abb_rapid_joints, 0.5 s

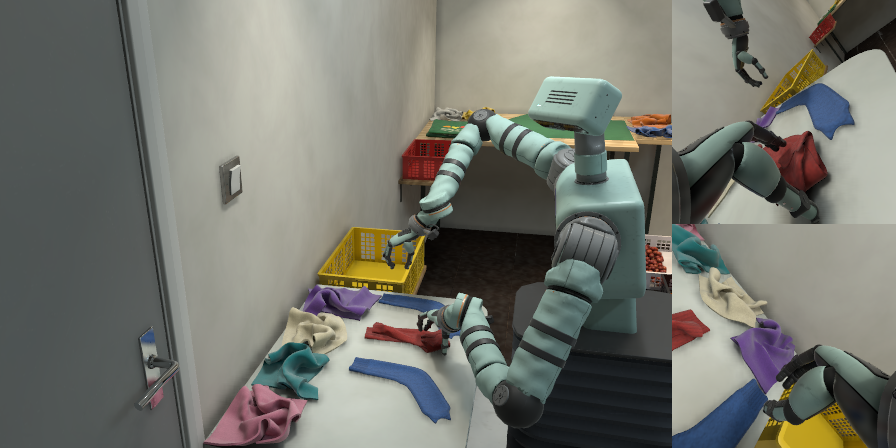R joints 107 63 -119 118 -153 54 -94, 508 -182 232, 0 0 -100, 100 9 0, 27, tips 13 20 104, 18 59 105, 3 59 105. L joints 23 36 -50 124 30 -63 44, 376 23 136, 17 -19 -97, -68 68 -26, 77, tips 12 7 104, 17 -82 106, 3 -85 105. Torso joints 227. Base. Camera 160 1434 997, 29 -89 -36, -95 -30 -3
T_ROB_R: MoveAbsJ [107.0,62.8,-118.6,118.3,-153.4,54.4,-94.4], vmax, fine, tool0;
T_ROB_R: g_MoveTo 26.6;
T_ROB_R: Set_thumb [12.5,19.6,104.4];
T_ROB_R: Set_index [17.6,59.0,105.0];
T_ROB_R: Set_middle [3.3,58.7,105.0];
T_ROB_L: MoveAbsJ [23.1,35.5,-50.5,124.4,30.2,-63.0,43.9], vmax, fine, tool0;
T_ROB_L: g_MoveTo 77.5;
T_ROB_L: Set_thumb [12.4,6.8,104.3];
T_ROB_L: Set_index [17.3,-81.6,106.5];
T_ROB_L: Set_middle [3.2,-85.0,105.1];
Set_torso [227.2];
Set_base [0.0,0.0,0.0];

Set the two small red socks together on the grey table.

T_ROB_R: g_MoveTo 26.8;
T_ROB_R: Set_thumb [12.9,20.2,105.0];
T_ROB_R: Set_index [17.6,59.3,105.0];
T_ROB_R: Set_middle [3.3,59.5,104.9];
T_ROB_L: MoveAbsJ [24.8,34.7,-50.9,123.7,33.4,-67.2,44.9], vmax, fine, tool0;
T_ROB_L: g_MoveTo 68.0;
T_ROB_L: Set_thumb [12.4,0.8,104.3];
T_ROB_L: Set_index [17.3,-82.6,105.5];
T_ROB_L: Set_middle [3.2,-80.0,105.1];
Set_base [0.0,-0.2,0.0];
